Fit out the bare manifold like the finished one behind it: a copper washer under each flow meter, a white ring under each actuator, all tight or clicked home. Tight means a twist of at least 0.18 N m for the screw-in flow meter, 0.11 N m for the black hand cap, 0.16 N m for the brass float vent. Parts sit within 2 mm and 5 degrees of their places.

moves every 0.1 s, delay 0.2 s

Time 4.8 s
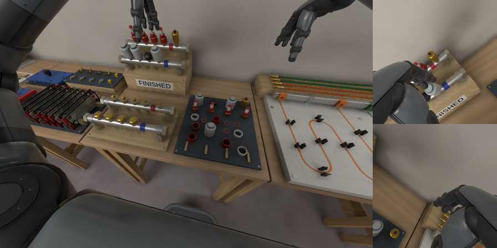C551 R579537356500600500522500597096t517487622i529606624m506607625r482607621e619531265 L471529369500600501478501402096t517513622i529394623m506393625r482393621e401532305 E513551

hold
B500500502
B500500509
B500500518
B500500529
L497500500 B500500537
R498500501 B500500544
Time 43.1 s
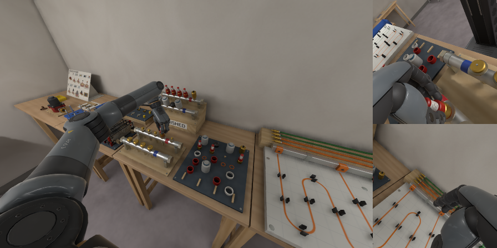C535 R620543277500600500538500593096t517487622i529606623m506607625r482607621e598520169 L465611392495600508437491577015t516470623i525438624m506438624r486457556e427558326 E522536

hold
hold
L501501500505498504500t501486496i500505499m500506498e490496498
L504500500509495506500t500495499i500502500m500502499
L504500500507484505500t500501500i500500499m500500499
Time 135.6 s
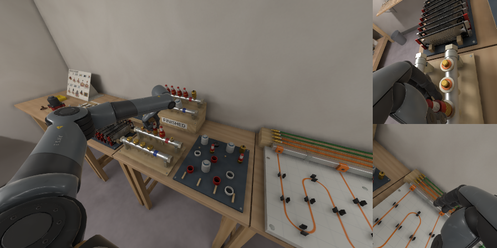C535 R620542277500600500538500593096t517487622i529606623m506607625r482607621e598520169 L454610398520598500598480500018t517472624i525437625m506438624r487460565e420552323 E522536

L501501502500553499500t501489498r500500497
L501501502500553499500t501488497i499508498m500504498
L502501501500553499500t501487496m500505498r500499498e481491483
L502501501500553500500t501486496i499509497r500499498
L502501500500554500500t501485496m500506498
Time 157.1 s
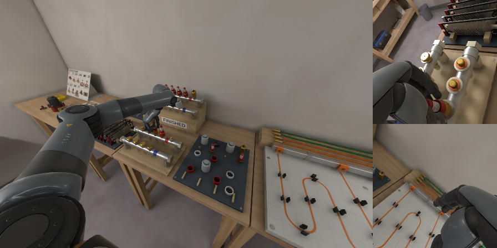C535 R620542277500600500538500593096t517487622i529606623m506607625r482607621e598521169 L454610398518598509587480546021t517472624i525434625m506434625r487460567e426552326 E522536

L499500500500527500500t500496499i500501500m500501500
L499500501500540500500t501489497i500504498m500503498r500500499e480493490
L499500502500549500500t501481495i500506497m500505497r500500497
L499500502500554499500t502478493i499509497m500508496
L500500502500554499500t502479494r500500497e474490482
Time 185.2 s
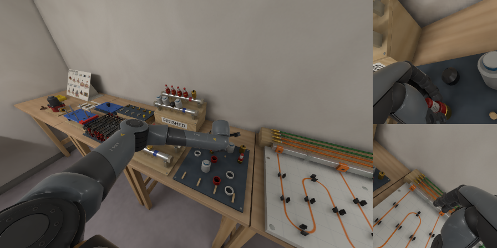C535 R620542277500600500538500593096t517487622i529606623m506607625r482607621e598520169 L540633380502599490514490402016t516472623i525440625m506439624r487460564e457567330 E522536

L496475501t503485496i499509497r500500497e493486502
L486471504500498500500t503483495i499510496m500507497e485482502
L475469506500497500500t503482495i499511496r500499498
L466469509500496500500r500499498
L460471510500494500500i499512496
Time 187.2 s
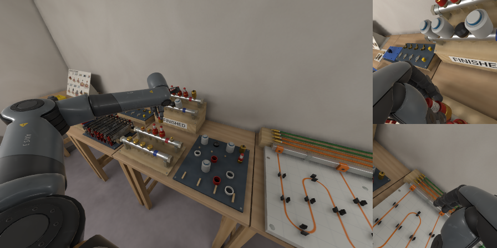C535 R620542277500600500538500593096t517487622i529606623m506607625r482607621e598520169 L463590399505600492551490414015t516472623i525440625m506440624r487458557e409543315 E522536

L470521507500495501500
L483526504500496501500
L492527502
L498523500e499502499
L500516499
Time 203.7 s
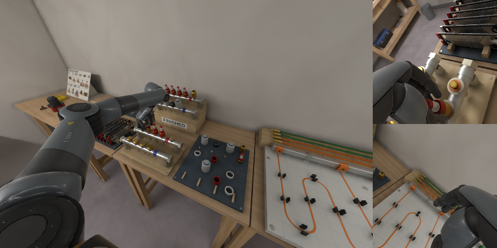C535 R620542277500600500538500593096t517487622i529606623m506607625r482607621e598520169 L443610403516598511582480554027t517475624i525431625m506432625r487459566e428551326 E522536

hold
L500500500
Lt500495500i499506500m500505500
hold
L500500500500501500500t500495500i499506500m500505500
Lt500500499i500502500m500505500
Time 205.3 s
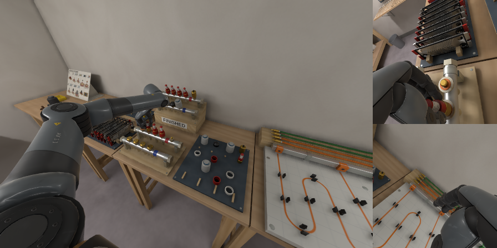C535 R620542277500600500538500593096t517487622i529606623m506607625r482607621e598520169 L443610404520598499598480497017t516471624i525437625m506437625r487459562e418548322 E522536

L501500502500557499500t502481494r500499498
L501500502500556499500r500499498
L501500501500556499500
L502500500499555499500
L502500500499553499500r500499499
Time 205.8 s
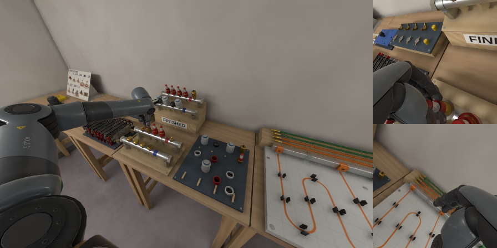C535 R620542277500600500538500593096t517487622i529606623m506607625r482607621e598520169 L443610404508598482543480412017t516471624i525438625m506437625r487459558e405544312 E522536

L502500500500551499500
L502500499500550499500e506501507
L502500500499550500500
L501500500499549500500
L501500500500543499500
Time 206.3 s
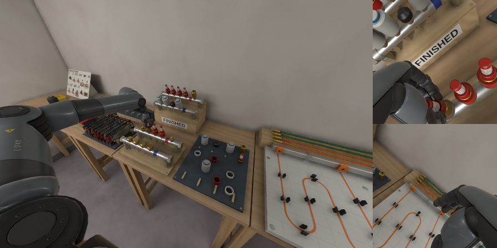C535 R620542277500600500538500593096t517487622i529606623m506607625r482607621e598520169 L444610404489598484448480417017t517471623i525438625m506437625r486457556e404544310 E522536

L500500501500532500500
L500500501499519500500
L500500501499508500500i499511496m500505498
hold
hold
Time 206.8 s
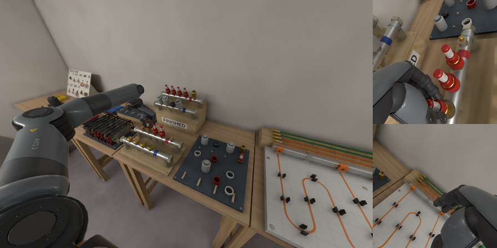C535 R620542277500600500538500593096t517487622i529606623m506607625r482607621e598520169 L444611404482598494407481468016t517471624i525438625m506439624r486457556e411549317 E522536

L500500500500500500500
hold
hold
hold
L500500500500500500500
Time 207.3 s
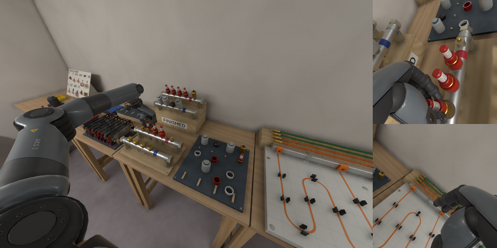C535 R620542277500600500538500593096t517487622i529606623m506607625r482607621e598520169 L444611404482598495406481470016t517471623i525438625m506439624r486457556e410549317 E522536

hold
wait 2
L501500501499499501500t500484495i499509497m500504499
L501500502499495502500t500493498i500504499m500502499
L500500502499484501500t500501500i500499500m500499500
L500500502500471501500
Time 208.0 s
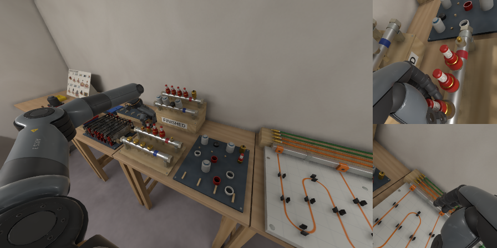C535 R620542277500600500538500593096t517487622i529606623m506607625r482607621e598520169 L444611404482598494407481469016t517471623i525438625m506439624r486457556e411549317 E522536

L499500501500460501500t501501500i500498500m500498500
L499500499500453500500t501501500i500498500m500497500
L499500499501451500500t501503500i500496500m500495500
L498500500501451500500
L498500501500449500500t500501500i500497500r500501502e499495498
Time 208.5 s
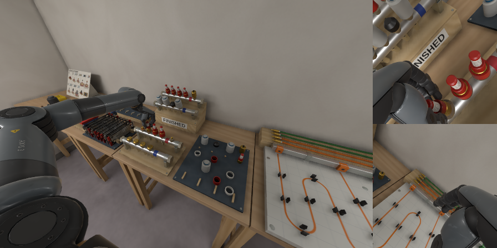C535 R620542277500600500538500593096t517487622i529606623m506607625r482607621e598520169 L443611404488598483447479418022t517474624i525435625m506437624r486457556e404546311 E522536

L498500501500445500500m500498501r500501505
L498500501500444500500r500502506
L498501500500443500500r500502506
L498500499500443501500m500499500r500501505e518505517
L499500499500443501500r500500504
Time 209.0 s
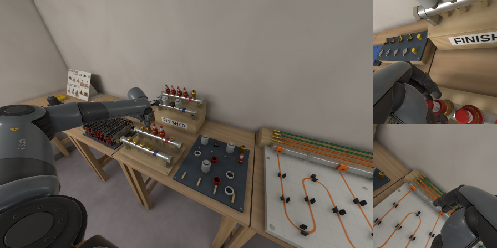C535 R620542277500600500538500593096t517487622i529606623m506607625r482607621e598520169 L443611404509598481542479411027t517476624i525431625m506432625r487459562e404544310 E522536

L500500498500443500500
L500500497500443500500
L500500497499443500500e531507520
L501500497499442500500
L502500498499449501500
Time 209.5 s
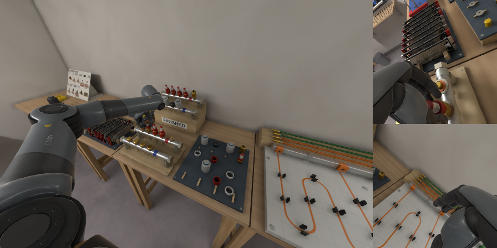C535 R620542277500600500538500593096t517487622i529606623m506607625r482607621e598520169 L443611404520598500598480495028t517476624i525431625m506432625r487460566e415548320 E522536

L502501498499462500500
L502500498499477500500
L500500498500489500500
hold
L500500500
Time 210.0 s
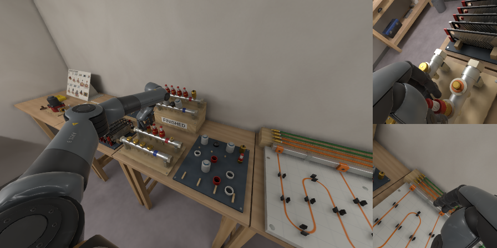C535 R620542277500600500538500593096t517487622i529606623m506607625r482607621e598520169 L443610403516598512577480561028t517476624i525431625m506432625r487460566e429552327 E522536

hold
hold
Lt500494500i499506500m500505500
L500500500500501500500
Li499507500m500505500
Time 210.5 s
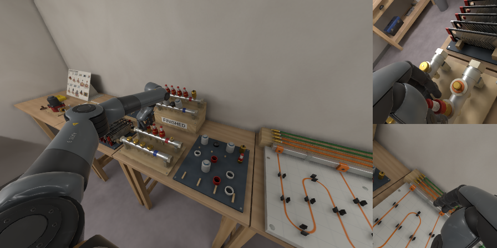C535 R620542277500600500538500593096t517487622i529606623m506607625r482607621e598520169 L443610403516598513576480562028t517475624i525431625m506432625r487460566e429552327 E522536

Lt499500500i500502499m500505500
Lm500505500
L501500501500502500500t500495499i500505499m500501499
L500500501500514500500t501488497i499508499m500504498r500500498
L500501502500529500500t502481494i499511497m500507496r500500497e485492494
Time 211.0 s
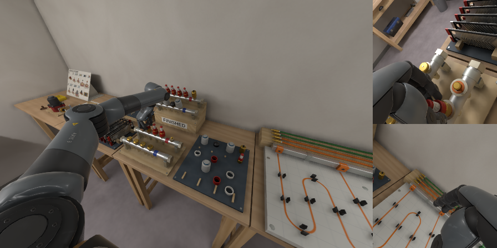C535 R620542277500600500538500593096t517487622i529606623m506607625r482607621e598520169 L443610403516598512577480561020t517473624i525436625m506438625r487460566e429552327 E522536

L499501502500543500500t502481494i499513496m500510496
L499500502500552499500i499512496r500500497
L499500502500556499500r500500497
L500501503500557499500
L500501502500557499500m500509496r500500497e473490480
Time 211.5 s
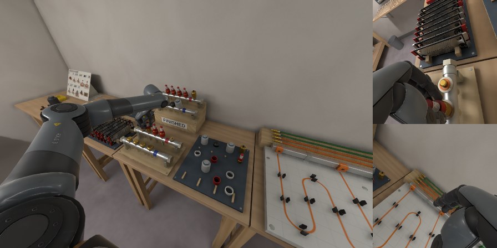C535 R620543277500600500538500593096t517487622i529606623m506607625r482607621e598520169 L443611404520598499598480495017t517471624i525438625m506437625r487460563e419549323 E522536

L501501502500557499500
L501501502500556500500
L501501501500557499500m500507497r500499498
L502501501499556499500
L502501500499555499500
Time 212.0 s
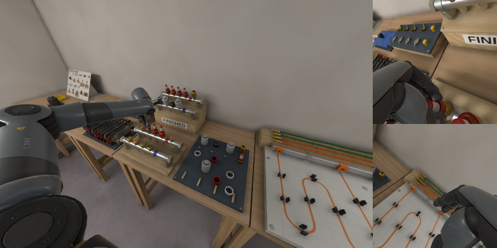C535 R620542277500600500538500593096t517487622i529606623m506607625r482607621e598520169 L443611404507598482541480411016t517471624i525438625m506439624r487460559e406545312 E522536

L502501499500552499500r500499499e499498499
L502501499500550500500
L502501499500550500500
L501501500499550500500
L501501500499547500500
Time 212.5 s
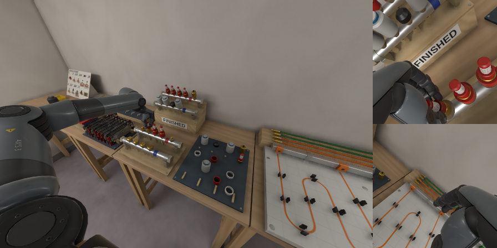C535 R620542277500600500538500593096t517487622i529606623m506607625r482607621e598520169 L444611404489598484447480418016t517471624i525438625m506439624r487458557e403544310 E522536

L500501500500537500500
L500501501500525500500m500506498r500499499
L500501501500512500500
hold
hold
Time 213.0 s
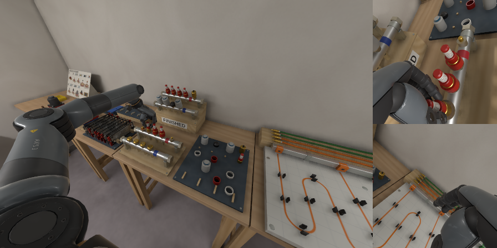C535 R620542277500600500538500593096t517487622i529606623m506607625r482607621e598520169 L444611404482598494407481469016t517471624i525438625m506439624r486457557e410550317 E522536

L500500502499499501500t501483495i499510497m500504498
L500500502499496501500t500493498i500504499m500502499
L499500502500484501500t500501500i500499500m500499500e493492494
L499500501500471501500t500501500
L499500501500460501500t500501500i500498500m500497500
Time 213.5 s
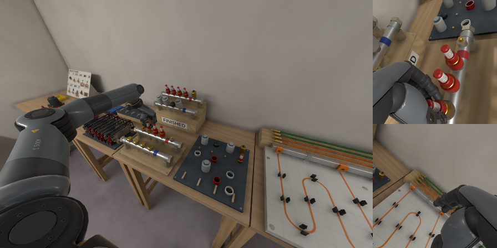C535 R620542277500600500538500593096t517487622i529606623m506607625r482607621e598520169 L444611404482598493408481465017t517472624i525438625m506440624r486457556e411550317 E522536

L499501500500453501500t501501500i500498500m500497500
L498500500500451501500t501503500i500495500m500495500r500500501
L498499500501450500500m500495501r500501505
L498500501501449500500t500501500
L498501501500448500500t499499500r500501505
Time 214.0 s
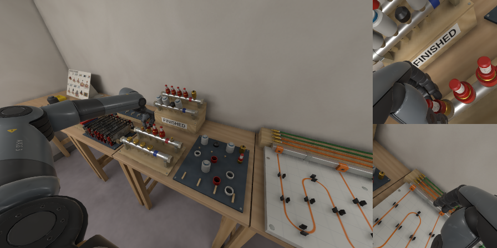C535 R620543277500600500538500593096t517487622i529606623m506607625r482607621e598520169 L443611404492598481463479409025t517476624i525433625m506435624r486457557e404545310 E522536

L498500501500446500500m500499500r500501505e509500509
L499500500500444500500
L499499499500443501500r500501504
L499499499500443501500
L499500499500444500500e525506520
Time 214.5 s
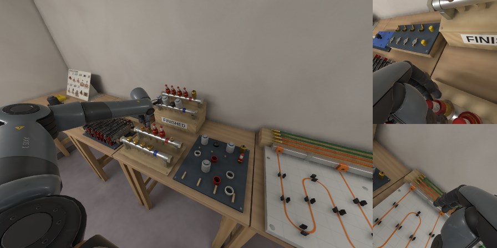C535 R620542277500600500538500593096t517487622i529606623m506607625r482607621e598520169 L443611404512598483558480421027t517475624i525431625m506432625r487459565e406544312 E522536

L499501498500443500500
L501500497499443501500
L502500497499443500500
L502500497499447500500e532506516
L502500498499460500500
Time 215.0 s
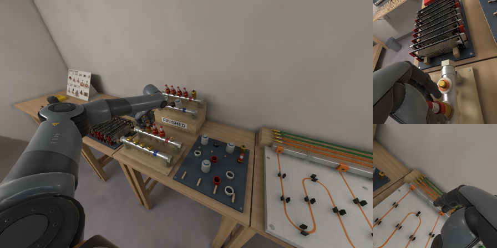C535 R620542277500600500538500593096t517487622i529606623m506607625r482607621e598520169 L443611404520598503597480514027t517475624i525431625m506432625r487459567e419548322 E522536

L501499499500475500500
L501500499500489500500
L500500499
hold
hold
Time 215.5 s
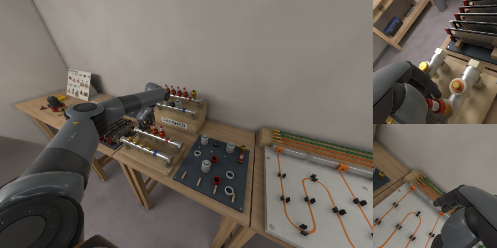C535 R620542277500600500538500593096t517487622i529606623m506607625r482607621e598520169 L443611404516598513576480562027t517475624i525431625m506432625r487459567e430551327 E522536

Lt500494500i499506500m500505500
L499500499i499507500
Lt500494500i499507500m500505500
L500500500500502500500t500499499i500502499m500505500
L500500501500514500500m500505500
L499500501500529500500t500496499i500505499m500501500
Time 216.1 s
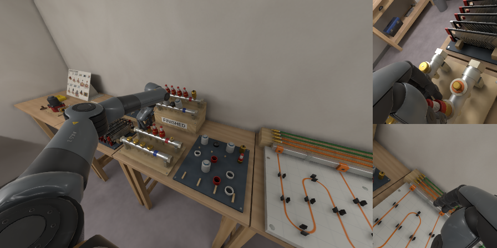C535 R620542277500600500538500593096t517487622i529606623m506607625r482607621e598520169 L443611403516598512577480561019t516472624i525436626m506437625r487459567e429551327 E522536

L499500502500543500500t501489498i499508499m500503498r500500499
L499500503500552500500t502482495i499511497m500506496r500500497
L499500503500556499500t502480494i499511496m500508496e471489484
L500500503500557499500t502479494i499512496m500509496r500500497
L500501502500557499500r500500497
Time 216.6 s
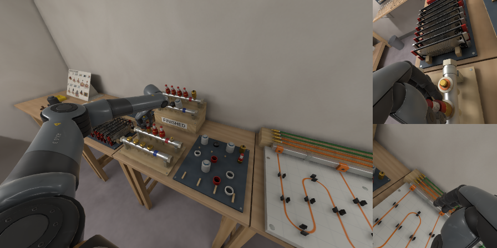C535 R620542277500600500538500593096t517487622i529606623m506607625r482607621e598520169 L443611404519598499598481495017t516471624i525438625m506437625r487459565e419549323 E522536

L501500502500557499500m500507497r500500497
L501501502500557499500r500500497
L501501501500556499500
L502500501500555499500t503479493r500499497e490493489
L502501500500555499500
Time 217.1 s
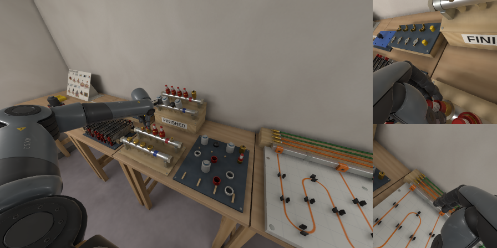C535 R620543277500600500538500593096t517487622i529606623m506607625r482607621e598520169 L443611404508598482541480411016t516471624i525438625m506439624r487459560e406545312 E522536

L502500500500552499500
L502500499500550500500r500499498
L502500499500550500500
L502500500499550500500
L501500500499546500500
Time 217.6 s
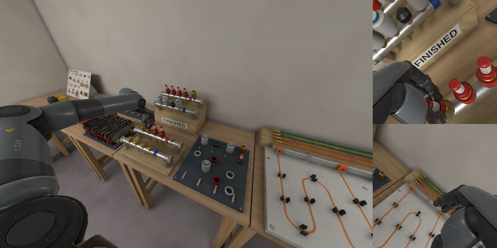C535 R620543277500600500538500593096t517487622i529606623m506607625r482607621e598520169 L444611404489598484447481418016t516470624i525438625m506438624r487458557e403544309 E522536

L501500500500537500500
L501500501500525500500
L500500501500512500500i499512496m500506498
hold
hold
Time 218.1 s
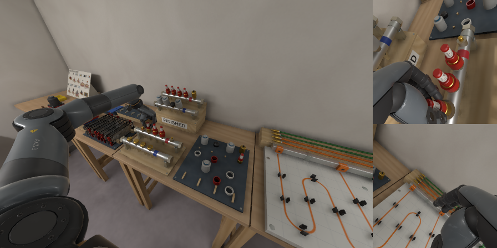C535 R620543277500600500538500593096t517487622i529606623m506607625r482607621e598520169 L444611404482598494407481469016t517471624i525438625m506439624r486458556e410550316 E522536

L500500501499499501500t501482495i499511497m500504499
L500500501499496501500t500492498i500504499m500502499e501496501
L500501501500485501500t500501500i500499500m500499500
L500501501500473501500t500501500
L499500501500461501500t501501500i500498500m500498500
L499500501500454501500t501501500i500498500m500497500
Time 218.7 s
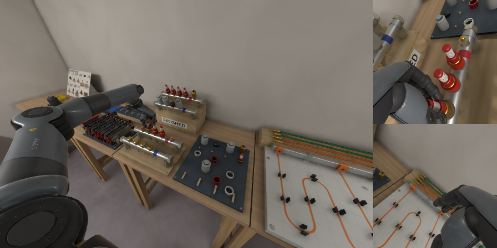C535 R620542277500600500538500593096t517487622i529606623m506607625r482607621e598520169 L444611404482598493410481460018t517472624i525437625m506439624r486458556e409548315 E522536

L499500500500451500500t501503500i500495500m500495500r500500501
L499500500500450500500t500504499i501495499m500495500r500501505
L498500501500449500500t500501499e498495497
L497500501500448500500i500499500r500501505
L497500501500448500500m500499500r500501505
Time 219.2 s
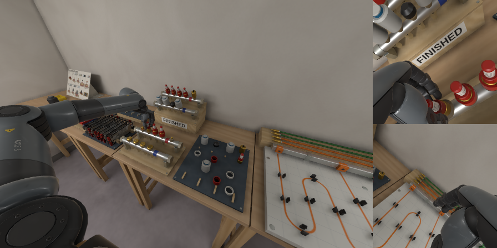C535 R620542277500600500538500593096t517487622i529606623m506607625r482607621e598520169 L443611404493598481470480407027t517476624i525432625m506434624r487458558e403544309 E522536

L499500500501449500500t499499500i500501500r500501505
L499500500501458501500e512501511
L499500500500469501500
L500499500500483500500r500500501
L501500499500494500500
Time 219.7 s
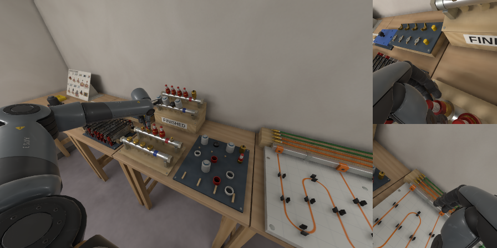C535 R620542277500600500538500593096t517487622i529606623m506607625r482607621e598520169 L443611404511598484557481420027t517475623i525432625m506432624r487460566e406544313 E522536

hold
hold
Lt500499500i500502500m500501500
L501500501t500496500i500505500m500504500
Lt500496500
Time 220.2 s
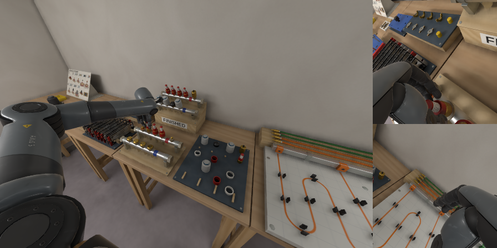C535 R620542277500600500538500593096t517487622i529606623m506607625r482607621e598520169 L443611404513598486569481430027t517475623i525432625m506432624r487460567e408544314 E522536

Lt500496500i500505500m500504500
Lt501501500i500505500m500504500
Li500505500m500504501
Li500500499m500504501
Lt501492499i500504499m500502499
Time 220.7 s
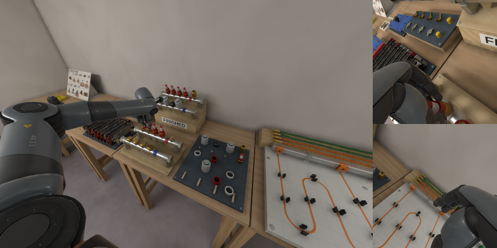C535 R620542277500600500538500593096t517487622i529606623m506607625r482607621e598520169 L443611404513598486569481430020t517474624i525438625m506437624r487460567e408544314 E522536

Lt502477493i499510496m500508495r500500498
Lt503471490i499514495m500511493r500500497
L500500500499502499500
L501500500499511499500m500514494r500500497
L501500500500521500500r500500497
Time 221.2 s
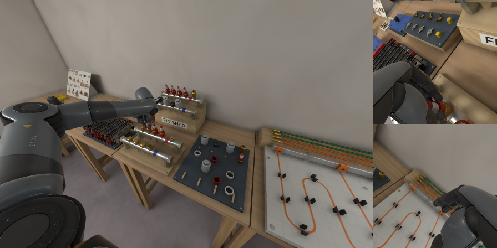C535 R620542277500600500538500593096t517487622i529606623m506607625r482607621e598520169 L443611404513598486568481429017t517472623i525440624m506437624r487460565e408544314 E522536

L502500500500530500500r500500497
L502500500499535499500r500500497
L501500500499530499500r500500497
L501499500500522499500i499514495
L502499499500518499500t502470488i499516494m500515492r500499498
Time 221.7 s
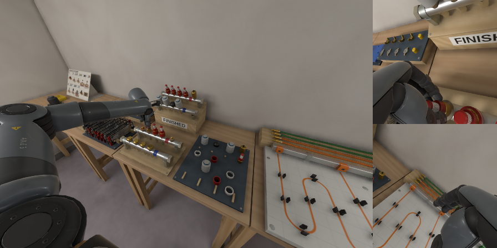C535 R620542277500600500538500593096t517487622i529606623m506607625r482607621e598520169 L443611404505598481528480406017t518472623i525439624m506438625r487460560e405544311 E522536

L502499499499515500500t501467486i499518493m500516491
L502499499499511500500t501464484i498520492m500518490r500499499
L502499499500507499500r500499499
L502499499500506499500r500499499
L500499499500498500500r500499499
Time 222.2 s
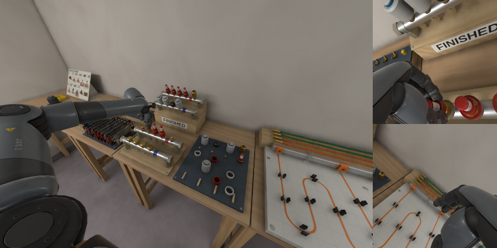C535 R620542277500600500538500593096t517487622i529606623m506607625r482607621e598520169 L444611404499598480500480402016t519471623i525439624m506438624r487458558e403543309 E522536

hold
L500499500499499500500
hold
hold
L501499499499506500500
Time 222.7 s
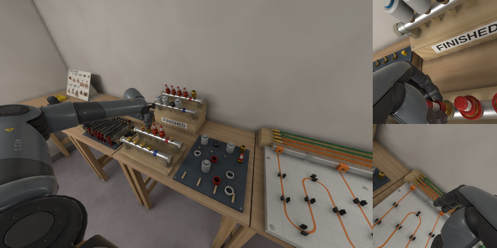C535 R620542277500600500538500593096t517487622i529606623m506607625r482607621e598520169 L443611404499598481501481402016t518471623i525440624m506438625r486457556e403543309 E522536

L501499498499510500500
L501499498499508499500
Lt500465484
hold
hold
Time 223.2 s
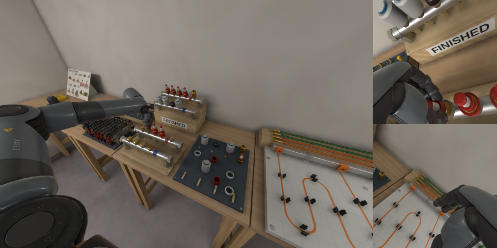C536 R620542277500600500538500593096t517487622i529606623m506607625r482607621e598520169 L444611404497598481492481402015t519471623i525439625m506439624r486457556e403543308 E522536

L500499499t499481494i499510497m500509496
Lt501500500i500501500m500501500
Lt500501500i500499500m500499500
Lt500501500i500499500m500498500
Lt499502500i500499500m500497500
Lt499502500i500498500m500497500
Lt499506500i501492499m500493500r500501504
Lt498504500i501491499r500501505
